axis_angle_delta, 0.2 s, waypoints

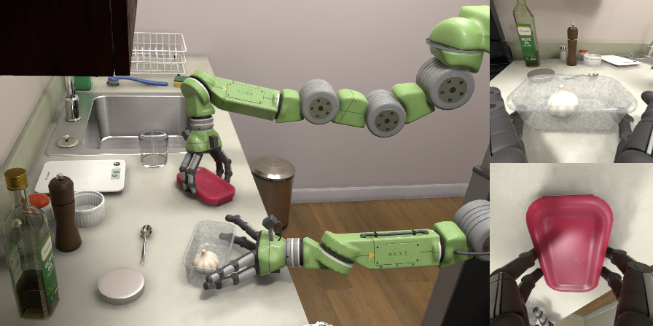R 622 -432 26, -1 25 -97, -97 -23 -5, 91, tips 18 -54 147, 18 53 147, -18 53 147, -18 -55 147. L 736 -146 39, 79 -59 -17, -60 -80 0, 126, tips 18 101 127, 18 -103 128, -18 -80 144, -18 82 143. Camera 1100 555 680, -45 -76 -47, -87 48 7

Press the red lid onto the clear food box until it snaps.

right position: 0.5 0.9 2.9; rotation: 0.05 -0.30 -0.95 0.8; gripper: 7.6; thumb: 0.0 2.6 -0.1; index: 0.0 -4.1 -0.6; middle: 0.0 -4.1 -0.6; ring: 0.0 4.4 -0.6
left position: 0.0 0.0 -0.1; rotation: -0.83 0.56 -0.01 0.1; thumb: 0.0 0.1 -0.1; index: 0.0 0.0 0.0; middle: 0.0 1.7 0.6; ring: 0.0 -1.5 0.6
